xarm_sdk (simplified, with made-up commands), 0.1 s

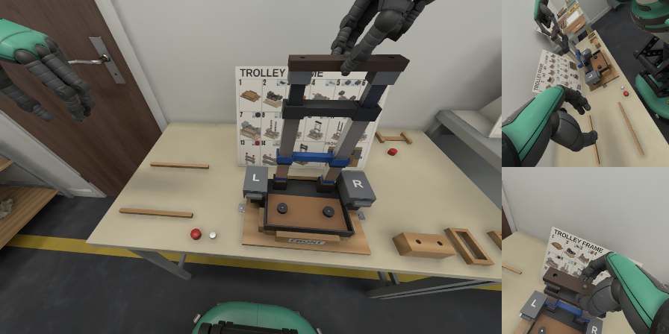R 470 -100 1119, 1 33 -94, 100 0 1, 21, tips 15 28 124, 23 64 126, 6 65 125, -10 42 56, -22 41 51. L 408 335 1061, 0 0 -100, -17 99 0, 38, tips 15 -20 125, 24 -73 125, 7 -74 126, -10 -40 66, -21 -39 60. Base. Head 5 35. Camera 190 8 1196, 66 7 -75, 9 -100 -2
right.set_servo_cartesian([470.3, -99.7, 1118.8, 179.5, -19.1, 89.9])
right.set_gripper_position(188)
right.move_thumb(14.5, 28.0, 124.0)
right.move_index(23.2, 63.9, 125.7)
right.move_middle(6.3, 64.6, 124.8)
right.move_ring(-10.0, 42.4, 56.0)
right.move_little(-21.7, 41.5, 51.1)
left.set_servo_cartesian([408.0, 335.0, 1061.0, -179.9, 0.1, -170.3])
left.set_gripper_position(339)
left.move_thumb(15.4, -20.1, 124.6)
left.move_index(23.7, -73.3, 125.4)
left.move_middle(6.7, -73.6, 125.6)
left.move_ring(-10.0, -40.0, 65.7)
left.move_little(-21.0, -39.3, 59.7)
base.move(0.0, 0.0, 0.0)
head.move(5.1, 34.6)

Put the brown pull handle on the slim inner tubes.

right.set_servo_cartesian([470.1, -99.7, 1118.9, 179.5, -19.1, 89.9])
right.set_gripper_position(54)
right.move_thumb(16.3, 41.9, 120.1)
right.move_index(22.2, 55.5, 123.4)
right.move_middle(6.1, 59.1, 122.8)
right.move_ring(-10.1, 42.4, 55.8)
right.move_little(-21.1, 40.7, 51.5)
left.set_servo_cartesian([407.9, 335.0, 1061.1, -179.9, 0.1, -170.3])
left.move_thumb(15.5, -19.5, 124.6)
left.move_ring(-10.1, -40.3, 65.0)
left.move_little(-20.8, -39.3, 59.8)
